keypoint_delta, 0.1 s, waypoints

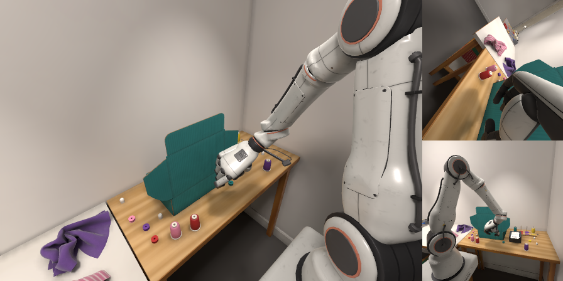R 61 560 571, -22 92 33, -82 1 -57, 24, tips 23 35 154, 24 98 156, 9 62 105, -14 57 94, -31 56 84. Base. Camera 675, -1 53 85, 100 1 0

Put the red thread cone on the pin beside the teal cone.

R393513410489501495493502477t500500500i500500500m500500500r500500499l501500499 B500500500
